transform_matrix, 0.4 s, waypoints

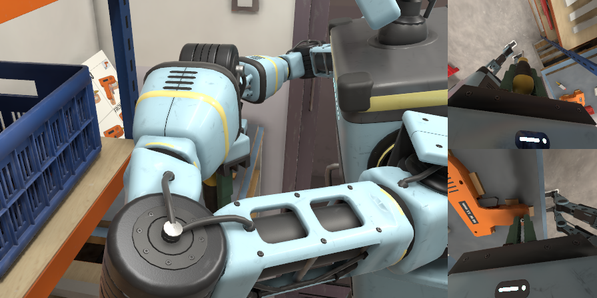R 348 -326 933, -2 0 -100, -100 3 2, 8. L 288 146 1154, -4 1 -100, 72 -70 -3, 29. Base. Camera 185 719 1571, 14 -86 -49, -99 -16 0
right matrix: -0.028 -1.000 -0.015 0.348 -1.000 0.028 0.003 -0.326 -0.002 0.015 -1.000 0.933; gripper: 0.008
left matrix: 0.697 0.716 -0.035 0.288 0.717 -0.697 0.012 0.146 -0.016 -0.034 -0.999 1.154; gripper: 0.029
base: 0.000 0.000 0.000

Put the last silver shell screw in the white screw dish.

right matrix: -0.028 -0.999 -0.017 0.348 -1.000 0.028 0.003 -0.326 -0.002 0.017 -1.000 0.957; gripper: 0.006
left matrix: 0.697 0.716 -0.035 0.288 0.717 -0.697 0.012 0.146 -0.016 -0.033 -0.999 1.154; gripper: 0.000
